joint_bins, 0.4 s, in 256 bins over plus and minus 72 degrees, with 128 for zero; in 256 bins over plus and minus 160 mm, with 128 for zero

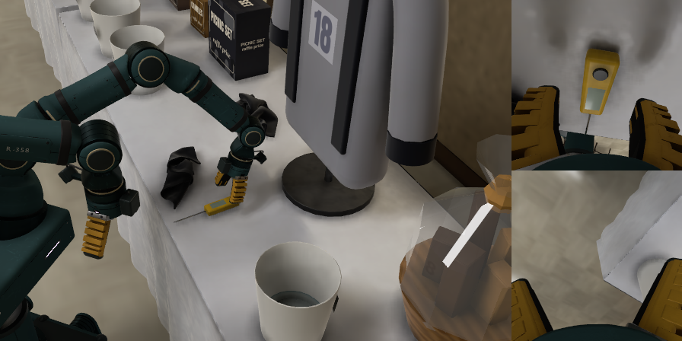R joints -28 18 1 101 -19 72 36, 462 -45 406, 0 0 -100, 0 100 0, 87. L joints 40 49 0 77 -13 62 -161, 471 505 58, -22 -26 -94, 76 -65 0, 61. Torso joints 95. Camera 957 -721 1219, -24 73 -64, 94 34 3

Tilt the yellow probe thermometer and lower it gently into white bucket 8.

128 128 128 128 128 128 128 254 129 130 128 135 127 119 129 175 128
